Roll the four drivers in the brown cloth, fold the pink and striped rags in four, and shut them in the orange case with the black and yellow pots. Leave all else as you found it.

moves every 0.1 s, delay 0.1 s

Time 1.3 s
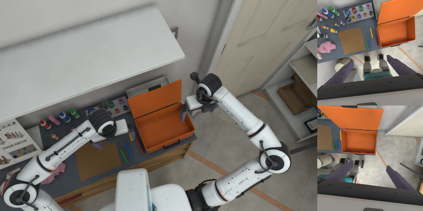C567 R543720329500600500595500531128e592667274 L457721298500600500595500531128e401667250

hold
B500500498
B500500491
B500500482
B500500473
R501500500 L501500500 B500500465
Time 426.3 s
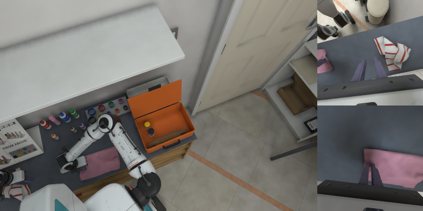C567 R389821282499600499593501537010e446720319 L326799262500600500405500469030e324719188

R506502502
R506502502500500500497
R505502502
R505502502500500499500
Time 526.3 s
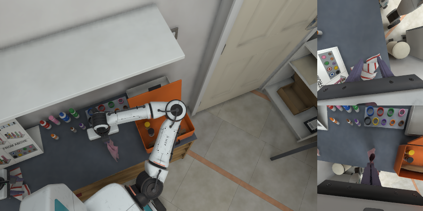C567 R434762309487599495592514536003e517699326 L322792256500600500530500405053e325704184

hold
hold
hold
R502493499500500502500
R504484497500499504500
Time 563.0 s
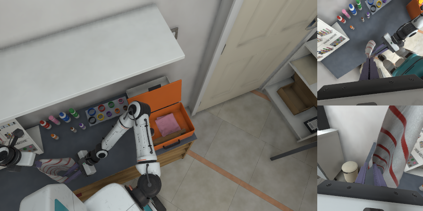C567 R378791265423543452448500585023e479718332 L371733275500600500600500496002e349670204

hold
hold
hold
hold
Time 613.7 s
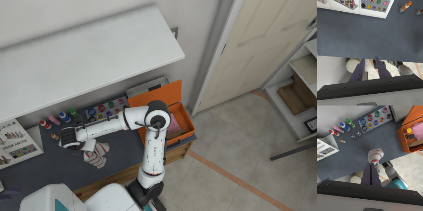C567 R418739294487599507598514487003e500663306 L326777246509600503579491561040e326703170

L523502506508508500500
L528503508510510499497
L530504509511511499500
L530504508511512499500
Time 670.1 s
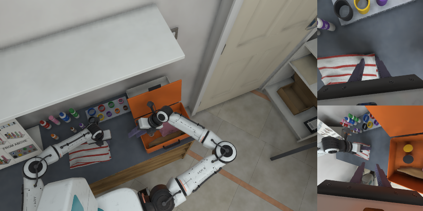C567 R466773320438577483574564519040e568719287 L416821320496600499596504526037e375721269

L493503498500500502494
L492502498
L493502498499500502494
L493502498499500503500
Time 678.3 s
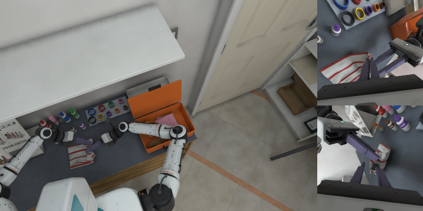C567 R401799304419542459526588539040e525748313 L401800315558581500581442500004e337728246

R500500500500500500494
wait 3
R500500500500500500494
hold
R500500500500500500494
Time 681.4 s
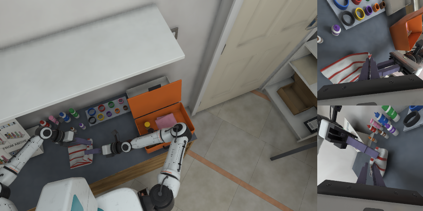C567 R398800302407537495533589532018e527742314 L401800315558581500581442500004e337728246

hold
hold
R500500500500500500493
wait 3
R500500500500500500496
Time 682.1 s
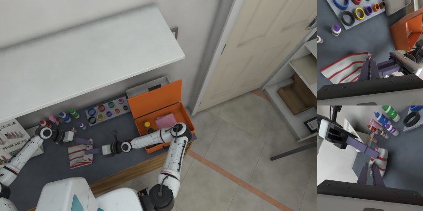C567 R398800302407537495533589532011e527742314 L401800315558581500581442500004e337728246

hold
R500499500500500500497
L500500500
R499499499
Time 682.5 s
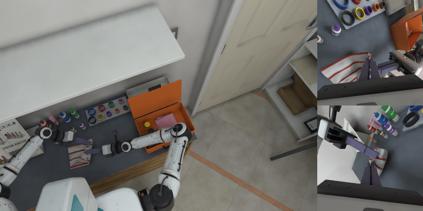C567 R398800303407537495533589532003e528742314 L401800315558581500581442500004e337728246

hold
hold
hold
L501501500500500500518
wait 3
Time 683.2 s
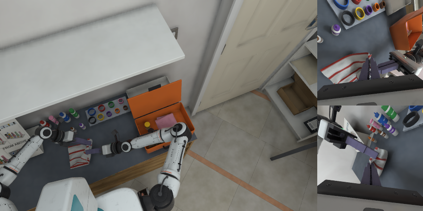C567 R398800302407537495533589532003e527742314 L401800315558581500581442501014e337728246

L499500500
L497496500
L493491500
L488483501
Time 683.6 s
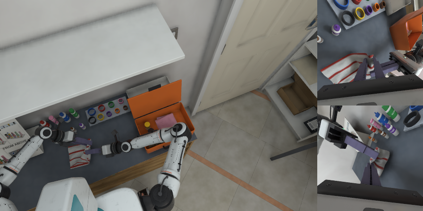C567 R398800302407537495533589532003e527742314 L400800315558581500581442500022e337728246

L484478501500500500503
L488483500
hold
hold
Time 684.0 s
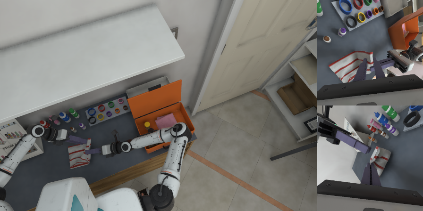C567 R398800302407537495533589532003e527742314 L395792315558581500581442500025e335725244

hold
hold
hold
R500496499501499498500 L492495495
R502493500502499494500 L483489489500500500505
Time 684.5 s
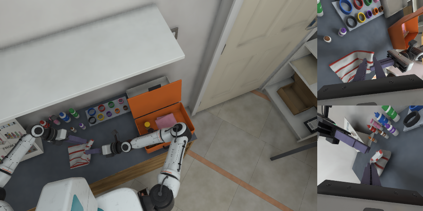C567 R398800302407537495533588533003e527742314 L395792315558581500581442500025e335725244

R503490501502500490500 L474484483
R505488502502501488500 L469483478500499501507
R507487502501501488500 L467483474500497504500
R507487502499502488500 L468484472499496506503
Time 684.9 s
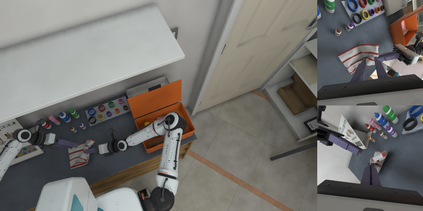C567 R399795303413550496545582535003e519721319 L383785306557582501582443502032e328722235

R506486501497502489500e474442492 L469486470499496507500e484481466
R505485500497502489500 L469487468499495507500e486480463
R505485500498502489500 L469487467499495507500
R506485500498502489500 L470488466499495507504
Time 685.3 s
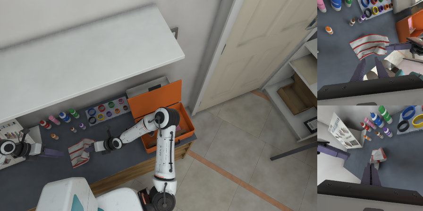C567 R402788303422563497559574531003e509696316 L369779293548588505587452508035e321715219

R507484500497502489500 L470490466499495507500
R507482500497502489500 L469491466499496507500
R507482500499500490500 L469493467498496507500
R508481499500499490500 L468495467498496507500
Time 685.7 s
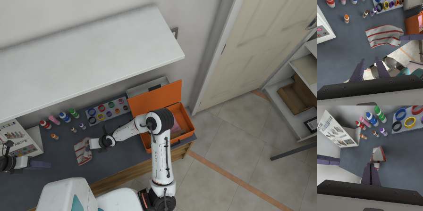C567 R405781303434575496571565527003e502678307 L356774278538592507591461515039e317713201

R510480499501498490500e499475478 L468496467498496507500
R511478499502497490500e504480481 L467496467498496507500
R512478500502497490500e507483484 L467497467498496506500
R513477500501498490500e508486486 L467497467498496506500
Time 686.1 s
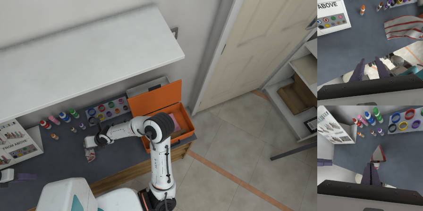C567 R410772303445584496579553531003e501666297 L342773263528596507593471522039e317715186

R514476500501498490500e512490489 L467498467498495507500
R514475500501497490500e513495493 L468499468497495507500
R512480500501498492500e511498496 L475499474498497505500
R508486500501499495500e507498498 L482499483499498503500
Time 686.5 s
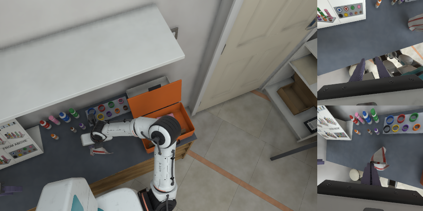C567 R416762303458591496585541534003e506662292 L329772249519598506594480529039e320719172

R504493500501499497500 L491500491499499502500
R501498500500499499500
L500501500
hold
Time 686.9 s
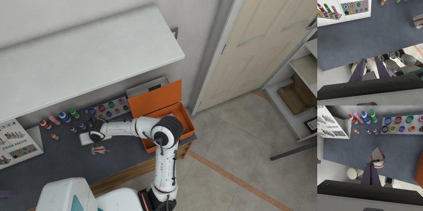C567 R417759303461592496586537536003e508661292 L325772245517598506594482531039e321720168

hold
hold
hold
hold
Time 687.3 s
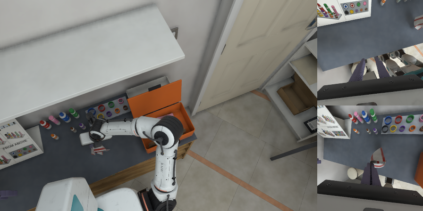C567 R417759303461592496586537536003e508662292 L325772245517598506594483531039e321720168

hold
hold
hold
hold
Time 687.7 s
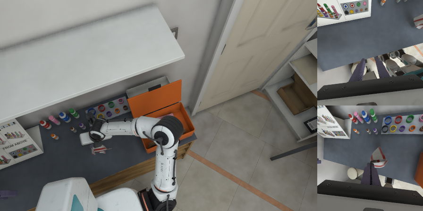C567 R417759303461592496586538536003e508662292 L325772245517598506594483531039e321720168

hold
hold
hold
hold
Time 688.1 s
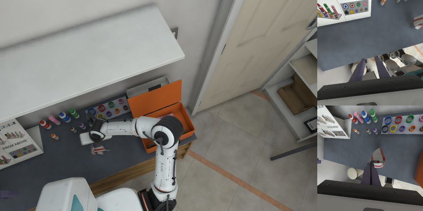C567 R417759303461592496586538536003e508662292 L325772245517598506594483531039e321720168

hold
hold
hold
hold
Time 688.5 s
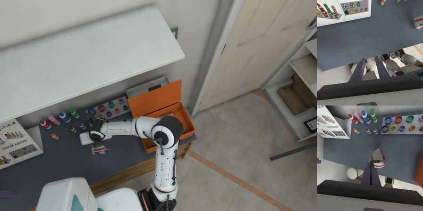C567 R417759303461592496586537536003e508662292 L325772245517598506594483531039e321720168

hold
hold
hold
hold
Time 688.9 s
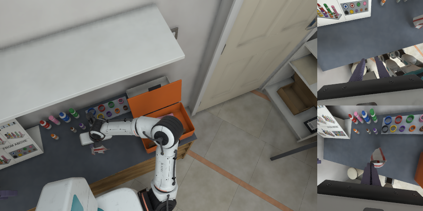C567 R417759303461592496586537536003e508662292 L325772245517598506594483531039e321720168

hold
hold
hold
hold
